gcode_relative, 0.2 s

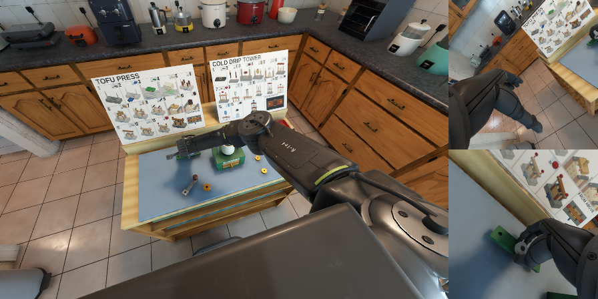R 591 28 822, 0 0 -100, 100 0 0, 23, tips 13 21 105, 20 56 105, 6 56 105, -8 34 52, -17 33 47. L 326 489 1186, 0 0 -100, -100 0 0, 81, tips 13 10 103, 18 -89 104, 3 -89 105, -11 -90 102, -24 -88 86. Base. Head -17 54. Camera 123 -19 1466, 55 -17 -81, -29 -96 0

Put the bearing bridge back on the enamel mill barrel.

T1 G91 G1 X0.1 Y-0.8 Z50.8 A0.0 B0.0 C0.0 S8.4
T1 M100 (ring) 0.1 -0.1 -1.6
T1 M100 (little) -0.5 0.0 -1.0
